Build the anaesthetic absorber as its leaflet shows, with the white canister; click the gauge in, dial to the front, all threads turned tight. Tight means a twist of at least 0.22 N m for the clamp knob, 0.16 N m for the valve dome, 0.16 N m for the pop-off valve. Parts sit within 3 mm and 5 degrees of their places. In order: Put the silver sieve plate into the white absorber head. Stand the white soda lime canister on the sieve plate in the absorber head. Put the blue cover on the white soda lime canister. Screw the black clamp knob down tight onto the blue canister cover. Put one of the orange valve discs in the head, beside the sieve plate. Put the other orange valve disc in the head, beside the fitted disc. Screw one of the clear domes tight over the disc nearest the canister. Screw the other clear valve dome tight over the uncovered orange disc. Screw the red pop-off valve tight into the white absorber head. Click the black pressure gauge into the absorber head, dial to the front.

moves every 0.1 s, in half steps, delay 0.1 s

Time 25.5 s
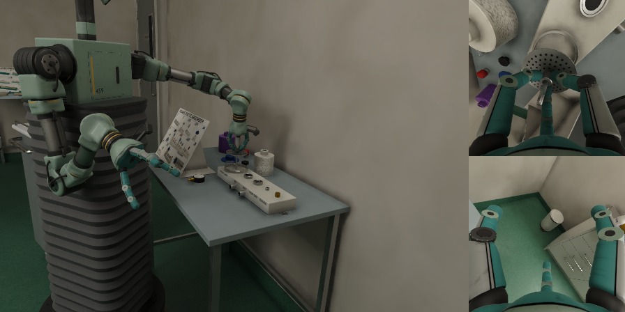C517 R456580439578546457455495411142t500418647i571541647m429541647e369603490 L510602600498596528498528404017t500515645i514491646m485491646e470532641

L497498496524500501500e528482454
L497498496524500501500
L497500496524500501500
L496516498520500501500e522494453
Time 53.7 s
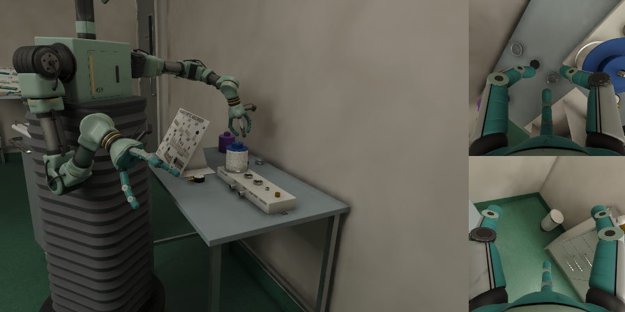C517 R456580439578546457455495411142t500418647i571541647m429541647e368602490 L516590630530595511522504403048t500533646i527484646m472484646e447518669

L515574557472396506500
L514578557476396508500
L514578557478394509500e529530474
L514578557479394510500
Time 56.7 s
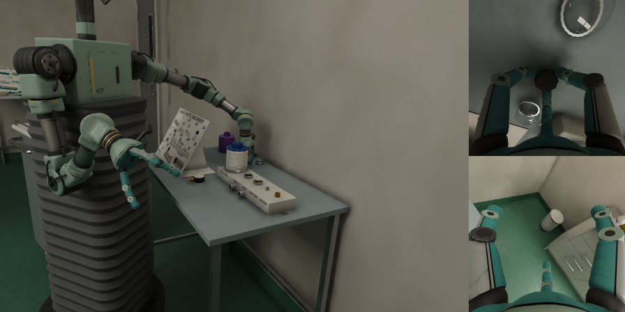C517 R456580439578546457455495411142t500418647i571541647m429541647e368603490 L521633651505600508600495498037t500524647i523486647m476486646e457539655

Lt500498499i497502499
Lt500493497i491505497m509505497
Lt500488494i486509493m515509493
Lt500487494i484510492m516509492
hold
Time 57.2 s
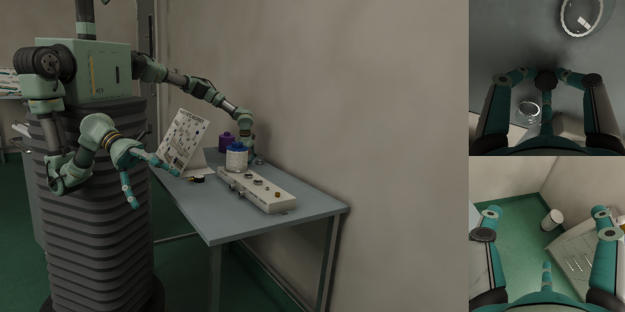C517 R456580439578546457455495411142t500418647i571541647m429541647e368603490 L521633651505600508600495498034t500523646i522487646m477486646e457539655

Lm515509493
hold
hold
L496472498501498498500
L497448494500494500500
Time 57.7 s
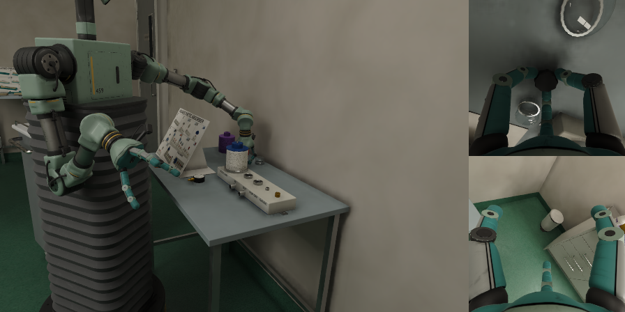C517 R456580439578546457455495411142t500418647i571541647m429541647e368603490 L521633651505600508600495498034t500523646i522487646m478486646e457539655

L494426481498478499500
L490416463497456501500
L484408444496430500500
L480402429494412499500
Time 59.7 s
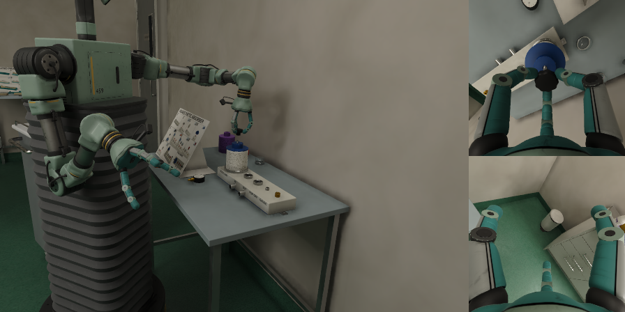C517 R456580439578546457455495411142t500418647i571541647m429541647e369603490 L510581601489599500453495588034t500523646i521487646m477487646e465525651

Li486508493m516508493
hold
hold
hold
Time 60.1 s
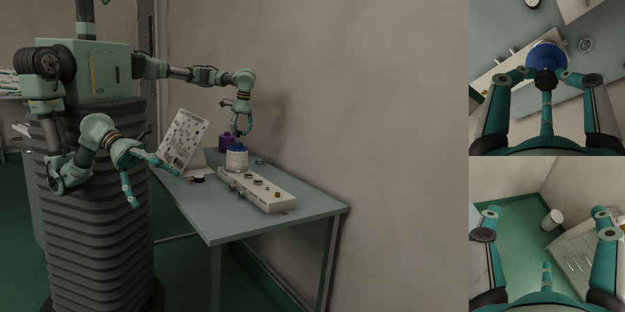C517 R456580439578546457455495411142t500418647i571541647m429541647e369603490 L509581601490599500452495587034t500523646i522487646m477487646e465525651

hold
L496508498501500498500
L494518499502500496500
L494522499
L496520500502500496500
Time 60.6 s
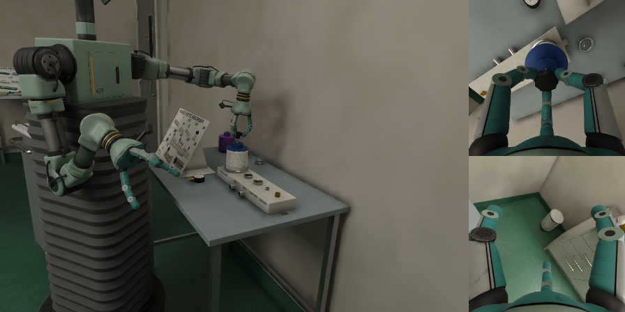C517 R456580439578546457455495411142t500418647i571541647m429541647e369603490 L509583601490600500452495588034t500523646i522487646m477487646e465526651

L496516498
L496514498
L496510498
hold
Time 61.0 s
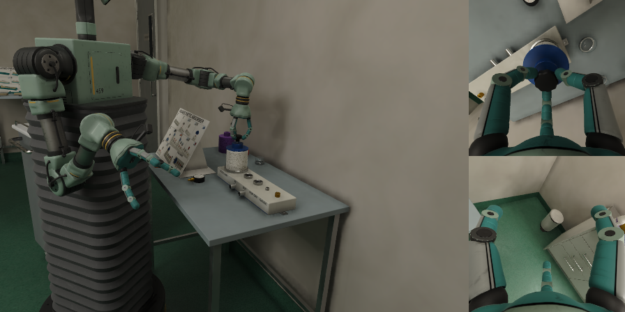C517 R456580439578546457455495411142t500418647i571541647m429541647e369603490 L509587601492600501452495587034t500523646i522487646m477487646e464528651

hold
hold
L498498499496544500500
L498498499493590501500
L498498499490626502500
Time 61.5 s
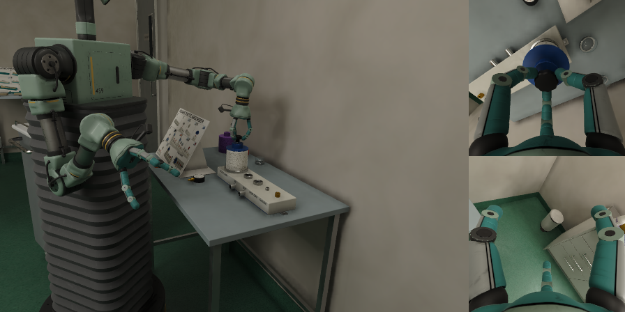C517 R456580439578546457455495411142t500418647i571541647m429541647e369603490 L509587601492600501455496589034t500523646i522487645m477487646e464528651

L496498498488640501500
L496498498488644501500
L496498498488644501500
L495498497487646503500
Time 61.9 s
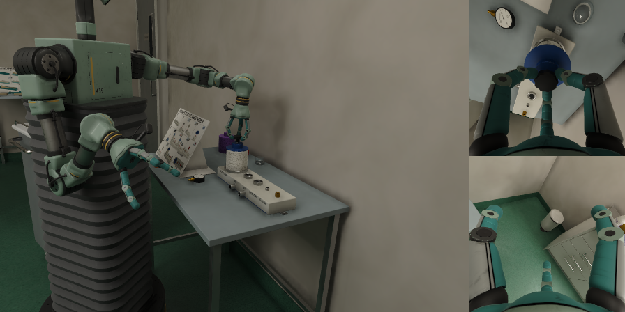C517 R456580439578546457455495411142t500418647i571541647m429541647e369603490 L509587602492600501534502594034t500523646i522487646m477487646e465524651

L495498497487646503500
L495498497487646503500
L495498497487646503500
L493498496487646503500
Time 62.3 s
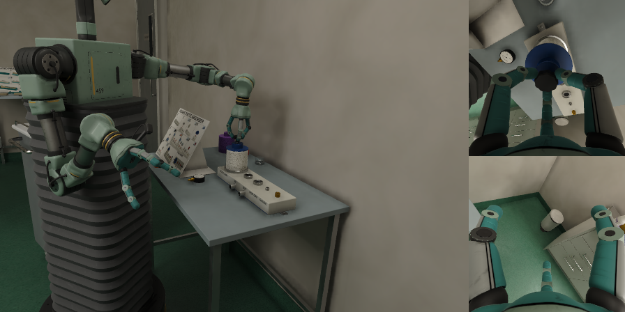C517 R456580439578546457455495411142t500418647i571541647m429541647e369603490 L510587602492600501587506549034t500523645i522487645m477487646e465522651

L492498498487646503500
L492498498487646503500
L492498498489646503500
L492500498489646503500
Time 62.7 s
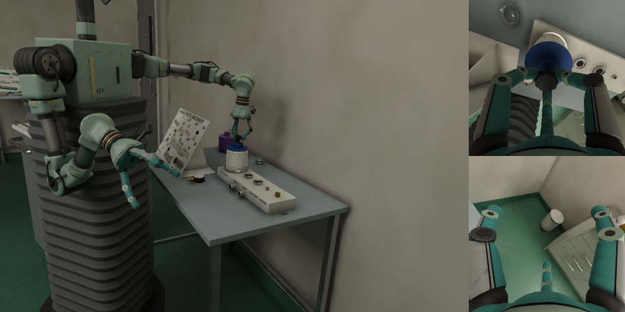C517 R456580439578546457455495411142t500418647i571541647m429541647e368603490 L510587601493600501592507462033t500523645i521487645m477487646e465519651

L491500500489646503500
L493500501489646503500
L493498501489646503500
L493500501489646503500
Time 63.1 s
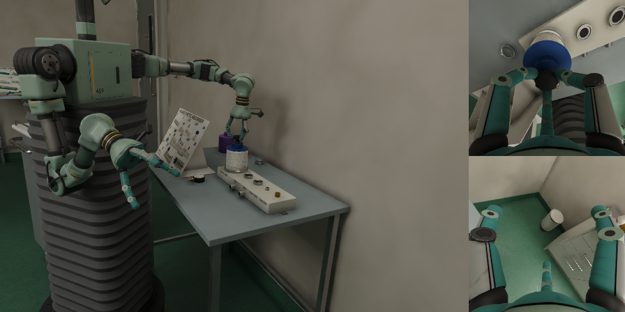C517 R456580439578546457455495411142t500418647i571541647m429541647e368603490 L510587601493600501537503407033t500524645i521488645m477488646e466517651

L493500501489646503500
L495500502489646503500t500489497i487508495m517507492
L495498502489646503500
L495500502489646503500
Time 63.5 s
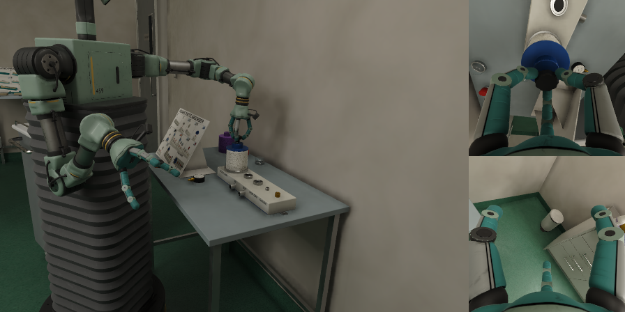C517 R456580439578546457455495411142t500418647i571541647m429541647e369603490 L509587601493600501458498409033t500524646i522488645m477488646e466515651

L495500502489646503500
L496500503489646503500t500488495i485507495m515508492
L496500503490638502500
L497500501493600501500
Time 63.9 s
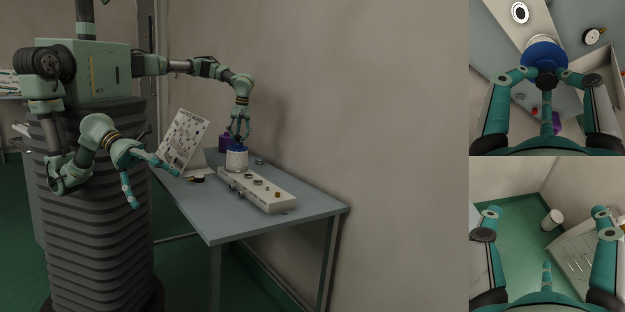C517 R456580439578546457455495411142t500418647i571541647m429541647e369603490 L509587601492600500406493467033t500524647i523489645m478487645e466513651

L497500501497558501500
hold
hold
hold
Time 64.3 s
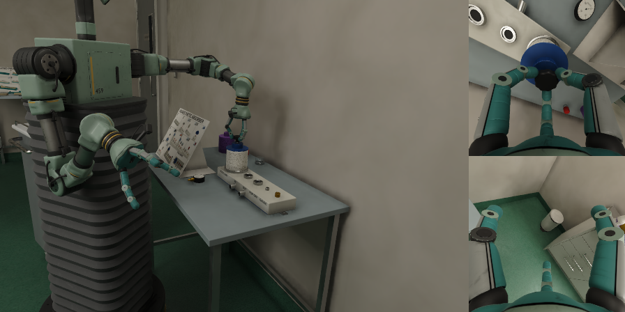C517 R456580439578546457455495411142t500418647i571541647m429541647e369603490 L509587601492600500400492500033t500524647i523489645m478487645e466512651

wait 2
L497498501t500494498i492503498m507504497
L497498501502496501500t500501500i499500500m501500500e503494495
Lt500502500i501499500m499499500
L497498501502488501500t500503500i502499500m498499500
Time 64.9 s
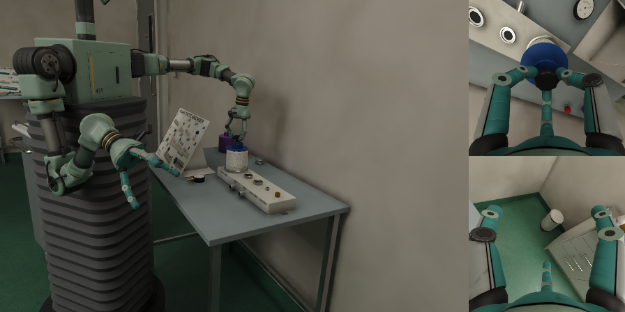C517 R456580439578546457455495411142t500418647i571541647m429541647e369603490 L509587601492600501400492501036t500525647i524488646m478487645e466512650

L496498500504454500500t500503500i503498500m497498500
L496496498507414499500t500503500i503498500m496498500
L496496498510382498500m499499500
L496496498512366499500t500503499i500499500m499500500
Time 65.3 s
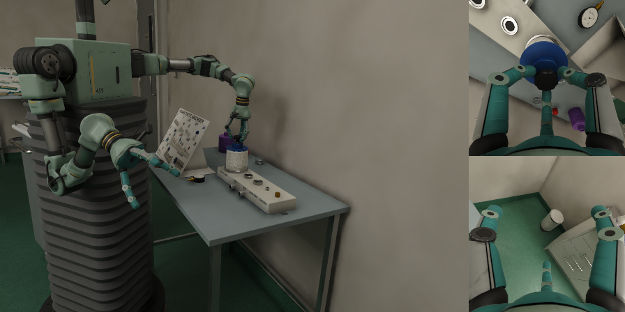C517 R456580439578546457455495411142t500418647i571541647m429541647e368603490 L509587601491600501407492465044t500529647i527486646m474485645e466512650

L498496499513362497500t500503500i500499501m499500501
L498496499513360497500m498499501
L496496498513360497500
L496496498512358499500i500499500
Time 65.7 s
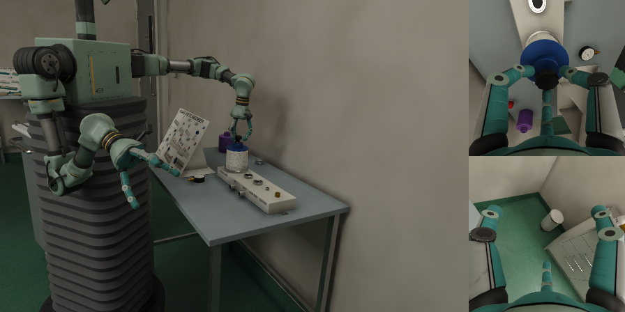C517 R456580439578546457455495411142t500418647i571541647m429541647e368603490 L509587601492600501449497414046t500532647i527485647m473484646e466514651

L496496500512358499500
L498496499511358497500
L498496499513360497500
L496498498513360497500
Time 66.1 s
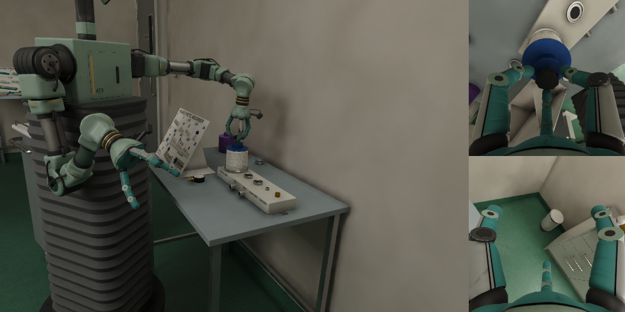C517 R456580439578546457455495411142t500418647i571541647m429541647e368603490 L509587601492600501533503406047t500532647i527484646m473484646e466517651

L496498498512360499500
L496498498512360499500
L496496498513360497500
L497496501513360497500
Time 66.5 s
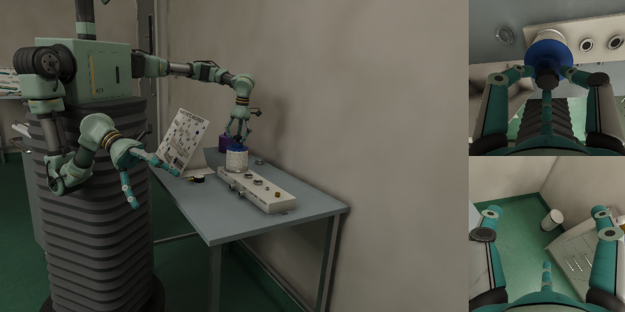C517 R456580439578546457455495411142t500418647i571541647m429541647e368603490 L509587601491600501589508456047t500532647i527484646m473484646e465519651

L496496498513358497500e502510496
L496498498512358499500
L496496498512358499500
L496498498512360499500
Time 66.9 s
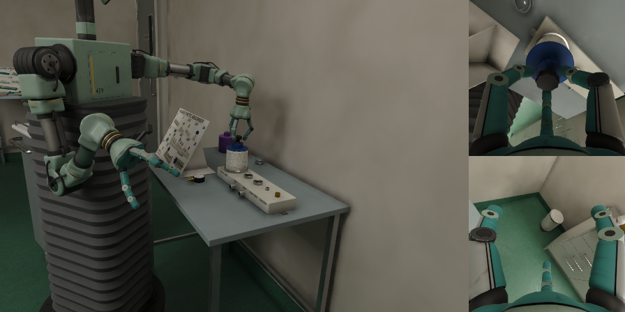C517 R456580439578546457455495411142t500418647i571541647m429541647e368603490 L509587601492600501597508522047t500532647i527484646m473484646e465521651

L498496499513360497500
L498498499513360497500
L496496498513360497500
L496498498512360499500
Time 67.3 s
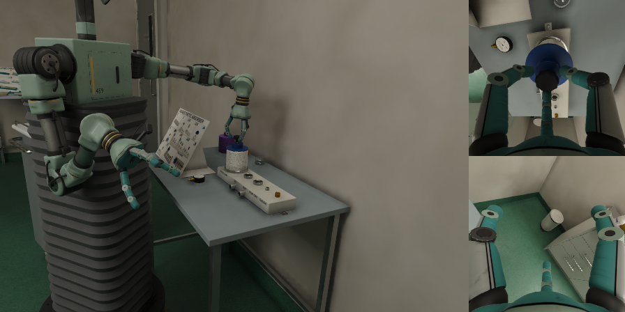C517 R456580439578546457455495411142t500418647i571541647m429541647e368603490 L509587601492600501546503589047t500532647i527484646m473484646e465524651

L496496498512360499500
L496496498512358499500
L498496499513358497500
L498496499511366497500t500495500i497502500m503502500
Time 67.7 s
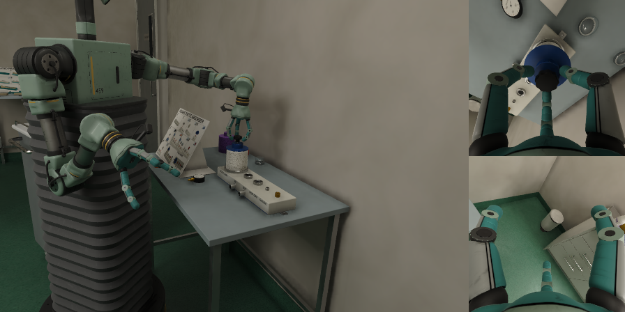C517 R456580439578546457455495411142t500418647i571541647m429541647e368603490 L509587601491600501480497598047t500532647i527484646m473484646e465526651

L497498501508404497500i496503500m504502500
Lt500494500m504502500
Lt500494500i496502500m504502500
L496496498500496500500t500495500i496502500m504502500
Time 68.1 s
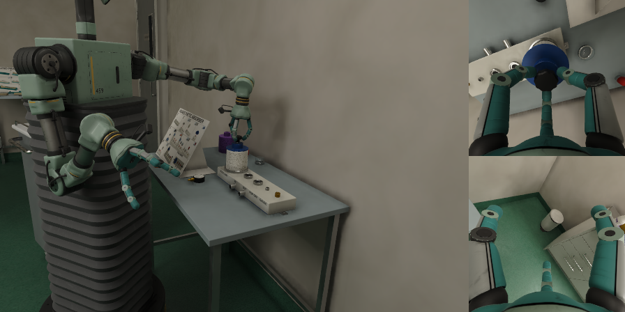C517 R456580439578546457455495411142t500418647i571541647m429541647e368603490 L509587601492600501435494576038t500526647i524486647m476486646e464529651

L496496498500502500500t500494500i500499500m499500500
L496496498499510502500t500495498i494503498m505504498
L496498498497544501500t500491496i488507495m512507495
L496498498493582501500t500487494i483511492m518511492
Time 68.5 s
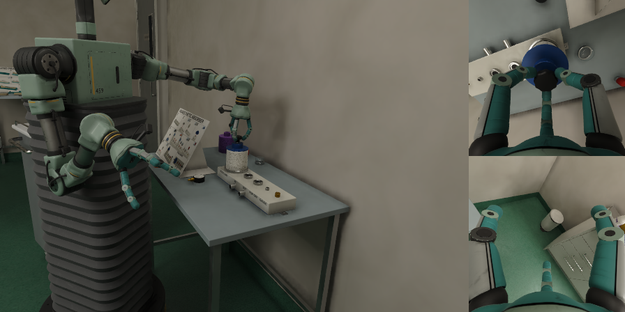C517 R456580439578546457455495411142t500418647i571541647m429541647e368603490 L509587601492600501436494577035t500523647i523486647m477486647e464529651

L498496499491616500500m518509492
L498496499488634501500
L496496498488642501500t500488494
L496496498487644503500
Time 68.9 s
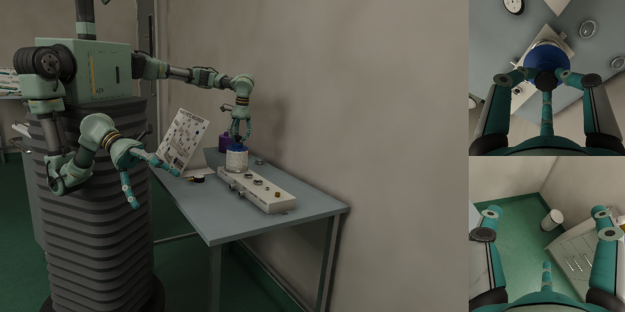C517 R456580439578546457455495411142t500418647i571541647m429541647e368603490 L509587601492600501492498600033t500523647i521487646m477487646e464527651

L496496498487646503500
L495496497487646503500
L495496497487646503500
L495496497487646503500
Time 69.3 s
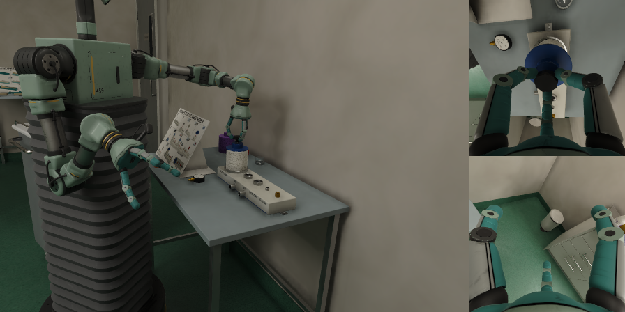C517 R456580439578546457455495411142t500418647i571541647m429541647e368603490 L510587601492600501573505568033t500523646i521487646m477488646e465523651

L495496497487646503500
L494496499487646503500t500488496i486510493m518507492
L492496498487646503500
L492496498487646503500
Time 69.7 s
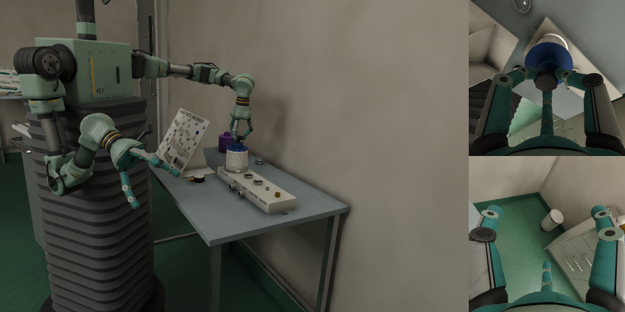C517 R456580439578546457455495411142t500418647i571541647m429541647e368603490 L510587601492600501600508504033t500523646i521487646m477488646e465521651

L492496498487646503500
L493496501487646503500
L493496501489646503500
L493498501489646503500
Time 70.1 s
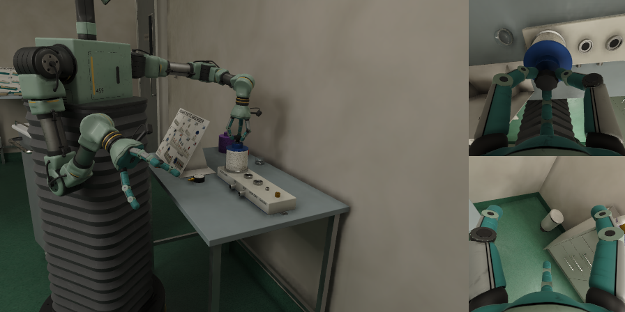C517 R456580439578546457455495411142t500418647i571541647m429541647e368603490 L510587601493600501565505424033t500524646i522488646m478487646e465518651

L495498502489646503500
L495498502489646503500
L495498502489646503500
L495498502489646503500e505482494
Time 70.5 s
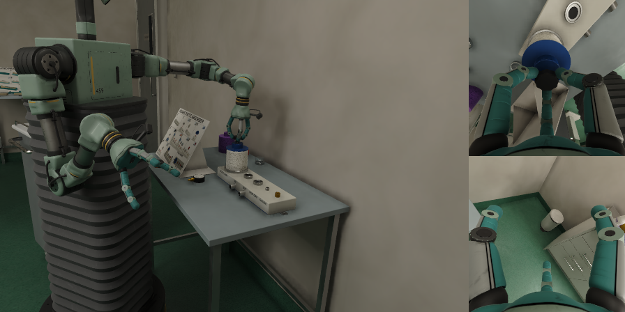C517 R456580439578546457455495411142t500418647i571541647m429541647e368603490 L509587601493600501490500400033t500524646i522489646m478487646e466516651

L495498502489646503500
L496498500487646503500
L496498500487646503500
L496498500487646503500
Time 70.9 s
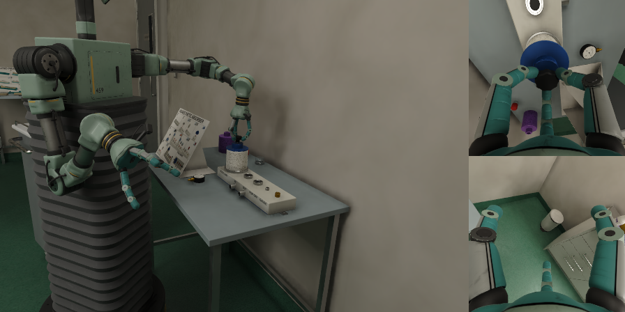C517 R456580439578546457455495411142t500418647i571541647m429541647e368603490 L509587601492600501428495430033t500524647i522489646m479487646e466514651

L496498500490646502500
L496498500490638502500
L496498500493600501500t500486494i484508493m514508493
L496496500496558503500
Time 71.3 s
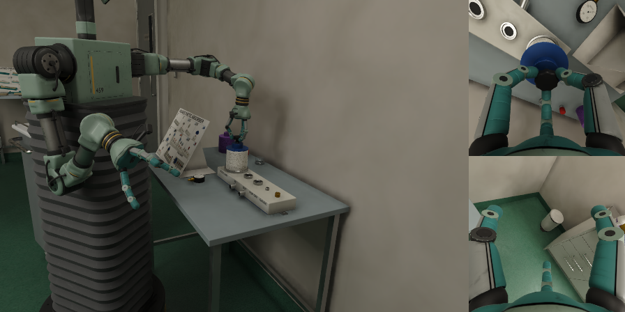C517 R456580439578546457455495411142t500418647i571541647m429541647e368603490 L509588601492600501401492507033t500524647i522489646m479487645e466511650

hold
hold
hold
hold
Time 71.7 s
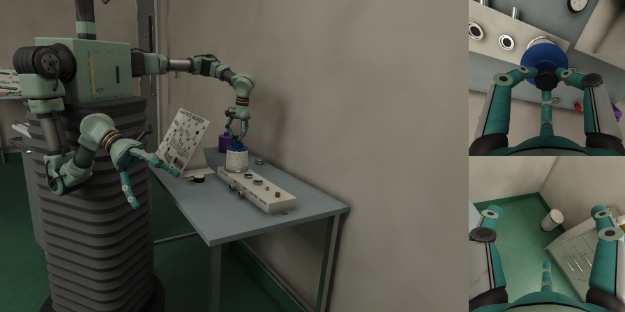C517 R456580439578546457455495411142t500418647i571541647m429541647e368603490 L509588601492600501402492518033t500524647i522488646m479487645e467511650

hold
L496496500500498500500t500493497i492504497m507504497
Lt500501500i499500500m501500500
L497496501500496500500t500502500i501499500m499499500
L497498501500488500500t500503500i502499500m498499500
L498498499504452500500t500504500i503499500m497499500
